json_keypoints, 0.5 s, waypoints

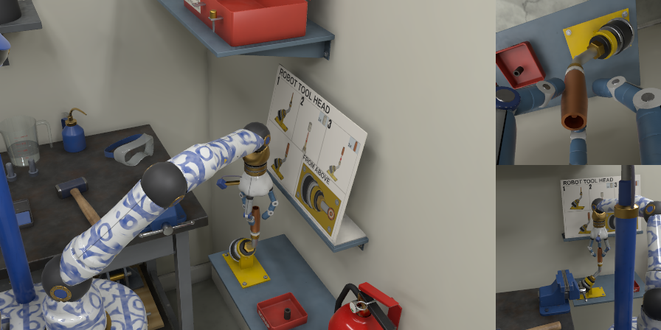R 563 134 239, 2 1 -100, 66 75 2, 33, tips 0 -24 146, 20 13 146, -22 13 146. Camera 128 -1065 1212, 27 80 -54, 95 -32 1
{"arm": {"points": [560.9, 132.9, 358.6, 545.3, 113.8, 238.1, 580.4, 154.1, 239.1], "thumb": [0.0, -24.3, 146.1], "index": [20.5, 13.0, 146.4], "middle": [-22.2, 12.9, 146.4]}}

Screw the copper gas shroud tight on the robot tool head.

{"arm": {"points": [561.1, 129.2, 359.6, 573.5, 105.4, 239.5, 552.6, 156.3, 239.9], "thumb": [0.0, -25.3, 146.2], "index": [21.6, 12.9, 146.4], "middle": [-21.6, 12.6, 146.6]}}
